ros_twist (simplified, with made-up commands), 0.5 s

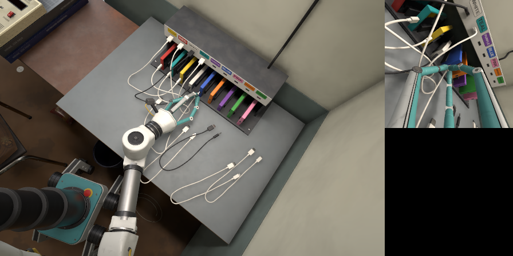R 563 -408 50, 88 -38 -27, -22 -85 47, 1, tips 0 -8 199, 3 2 198, -7 5 200. Base. Camera 180 -464 841, 32 3 -95, 33 -94 8

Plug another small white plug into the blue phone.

twist: {linear: {x: 0.006, y: -0.002, z: -0.001}, angular: {x: 0.00, y: 0.04, z: 0.00}}
gripper: {position: 0.002}
thumb: {thumb_x: 0.000, thumb_y: 0.002, thumb_z: 0.000}
index: {index_x: -0.001, index_y: -0.002, index_z: -0.001}
middle: {middle_x: 0.000, middle_y: 0.000, middle_z: 0.000}
cmd_vel: {linear: {x: 0.000, y: 0.000}, angular: {z: 0.000}}
